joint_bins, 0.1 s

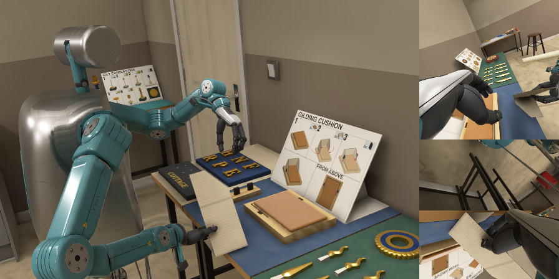R joints -45 40 -8 132 -5 -4 -97, 312 -229 871, 100 -2 -1, 1 81 -59, 0, tips 15 41 124, 21 52 126, 5 52 125. L joints 67 0 -45 82 73 -83 -4, 451 -110 1060, -29 -20 -94, -31 94 -10, 44, tips 15 -18 124, 21 -76 125, 4 -77 125. Torso joints 326. Base. Camera -104 -1216 1519, 39 86 -32, 89 -44 -11

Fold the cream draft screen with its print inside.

134 120 120 127 111 108 114 1 128 128 128 128 128 128 128 128 128 128 128 128 128 128 128 128 117 128 128 128 128 128 128 128 128 128 128 128 128 128
